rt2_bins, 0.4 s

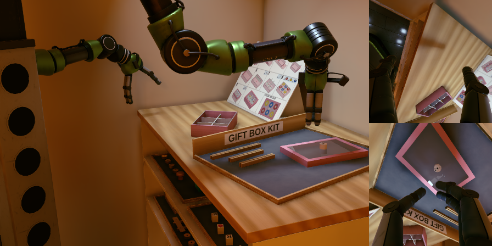R 505 -559 103, 3 1 -100, -96 -28 -3, 19, tips 0 -18 143, 12 18 145, -12 18 145. L 573 130 109, 33 -17 -93, 88 -29 37, 126, tips 0 75 146, 12 -74 147, -12 -74 147. Base. Camera -574 -872 413, 78 55 -28, 57 -82 -3

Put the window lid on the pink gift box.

0 127 118 115 127 131 129 211 128 125 130 128 129 129 128 130 129 128 128 128 128 128 128 0 128 128 128 128 128 128 128 128 128 128 128 128
